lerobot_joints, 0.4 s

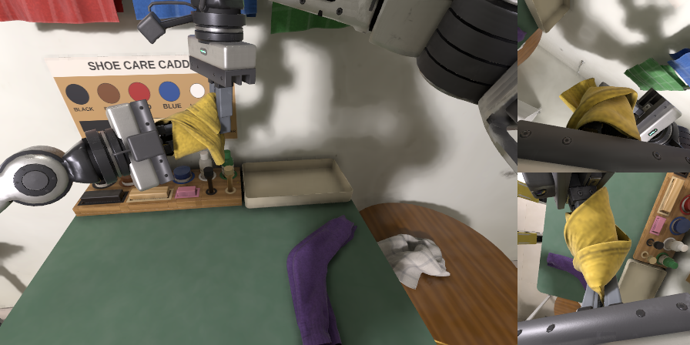R joints 111 6 -91 58 -69 100 -63, 503 -5 1093, -3 6 -100, 89 46 0, 4. L joints 79 54 -84 116 102 -1 96, 487 20 1095, 46 -89 0, 38 20 90, 7. Torso joints 377. Base. Head -8 36. Camera 127 -12 1266, 80 -11 -59, -14 -99 0
{"right_j1.pos": 110.8, "right_j2.pos": 6.1, "right_j3.pos": -91.0, "right_j4.pos": 58.4, "right_j5.pos": -69.1, "right_j6.pos": 99.9, "right_j7.pos": -63.0, "right_grip.pos": 4, "left_j1.pos": 78.7, "left_j2.pos": 53.5, "left_j3.pos": -83.6, "left_j4.pos": 116.2, "left_j5.pos": 102.0, "left_j6.pos": -0.6, "left_j7.pos": 96.1, "left_grip.pos": 6, "t1.pos": 377.3, "forward.pos": 0.0, "left.pos": 0.0, "turn_left.pos": 0.0, "pan.pos": -8.1, "tilt.pos": 36.0}

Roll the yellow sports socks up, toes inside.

{"right_j1.pos": 110.7, "right_j2.pos": 6.4, "right_j3.pos": -91.0, "right_j4.pos": 58.1, "right_j5.pos": -69.3, "right_j6.pos": 100.1, "right_j7.pos": -64.0, "right_grip.pos": 4, "left_j1.pos": 78.8, "left_j2.pos": 53.4, "left_j3.pos": -83.7, "left_j4.pos": 116.0, "left_j5.pos": 102.0, "left_j6.pos": -0.6, "left_j7.pos": 96.1, "left_grip.pos": 8, "t1.pos": 377.4, "forward.pos": 0.0, "left.pos": 0.0, "turn_left.pos": 0.0, "pan.pos": -8.1, "tilt.pos": 36.1}
